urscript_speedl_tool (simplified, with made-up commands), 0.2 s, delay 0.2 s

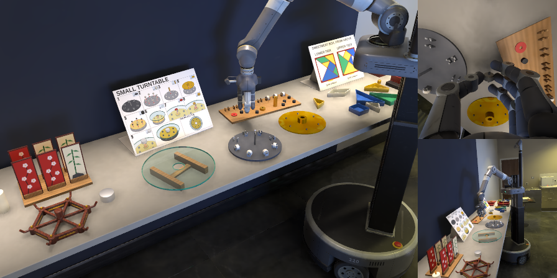R 149 866 1678, 1 100 0, 2 0 100, 19, tips 0 -19 175, 30 15 176, 0 23 178, -30 13 177. Base. Camera 972, -2 53 85, 100 4 0

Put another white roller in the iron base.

speedl(in_tool([0.060, -0.246, 0.017, 0.00, -0.01, 0.49]), a=5)
rq_move(248)
set_thumb([0.000, 0.000, 0.000])
set_index([0.000, 0.000, 0.000])
set_middle([0.000, 0.000, 0.000])
set_ring([0.000, 0.000, 0.000])
set_base([0.000, 0.000, 0.00])
